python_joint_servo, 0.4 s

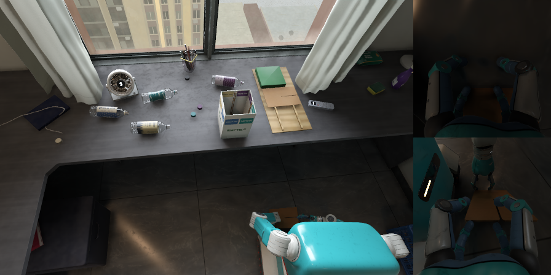R joints 25 32 -42 84 90 -37 44, 334 -84 155, 4 82 -57, 68 -44 -58, 62, tips 0 -36 123, 36 0 123, 0 40 124, -32 0 122. L joints 56 17 -90 54 -141 46 117, 348 124 14, 0 1 -100, 75 66 1, 70, tips 0 42 123, 42 0 123, 0 -42 123, -41 0 123. Torso joints 13. Base. Camera 17 676 1930, 50 -3 -87, 0 -100 4
right.servo_j([0.432, 0.552, -0.741, 1.461, 1.564, -0.647, 0.765])
right.gripper.move(0.062)
right.move_thumb(0.000, -0.036, 0.123)
right.move_index(0.036, 0.000, 0.123)
right.move_middle(0.000, 0.040, 0.124)
right.move_ring(-0.032, 0.000, 0.122)
left.servo_j([0.985, 0.288, -1.575, 0.945, -2.456, 0.796, 2.048])
left.gripper.move(0.070)
left.move_thumb(0.000, 0.042, 0.123)
left.move_index(0.042, 0.000, 0.123)
left.move_middle(0.000, -0.042, 0.123)
left.move_ring(-0.041, 0.000, 0.123)
torso.move(0.013)
base.move(0.000, 0.000, 0.000)

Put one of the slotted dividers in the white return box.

right.servo_j([0.416, 0.530, -0.709, 1.435, 1.639, -0.666, 0.665])
right.gripper.move(0.059)
right.move_middle(0.000, 0.036, 0.123)
right.move_ring(-0.036, 0.000, 0.124)
left.servo_j([0.985, 0.283, -1.575, 0.941, -2.457, 0.792, 2.048])
left.gripper.move(0.075)
left.move_middle(0.000, -0.047, 0.124)
left.move_ring(-0.047, 0.000, 0.123)
